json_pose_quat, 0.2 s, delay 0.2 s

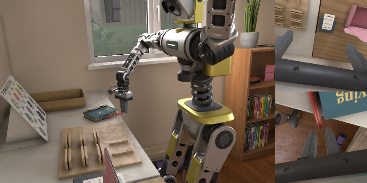R 253 -393 14, 1 0 -100, 51 -86 0, 18. L 391 266 527, 0 0 -100, 0 100 0, 110. Base. Camera 494 909 504, -24 -93 -27, -97 26 -4
{"right": {"position": [0.253, -0.393, 0.014], "rotation": [0.000, 0.964, 0.267, 0.003], "gripper": 0.018}, "left": {"position": [0.391, 0.266, 0.527], "rotation": [0.000, 0.000, -1.000, 0.000], "gripper": 0.110}, "base": [0.000, 0.000, 0.000]}

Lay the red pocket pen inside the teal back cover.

{"right": {"position": [0.249, -0.377, 0.012]}}
